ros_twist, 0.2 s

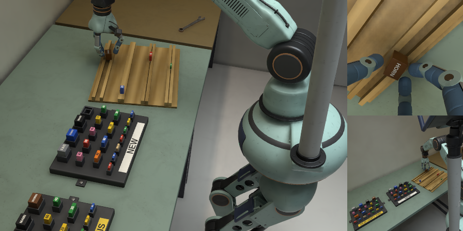R 580 -180 52, 0 0 -100, 93 38 0, 28, tips 0 -40 147, 12 7 147, -11 6 147. Base. Camera 150 1034 864, 10 -75 -65, -98 -19 7

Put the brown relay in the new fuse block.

twist: {linear: {x: -0.004, y: 0.001, z: -0.017}, angular: {x: 0.00, y: 0.00, z: 0.00}}
gripper: {position: 0.028}
thumb: {thumb_x: 0.000, thumb_y: 0.000, thumb_z: 0.000}
index: {index_x: 0.000, index_y: 0.000, index_z: 0.000}
middle: {middle_x: 0.000, middle_y: 0.000, middle_z: 0.000}
cmd_vel: {linear: {x: 0.000, y: 0.000}, angular: {z: 0.00}}
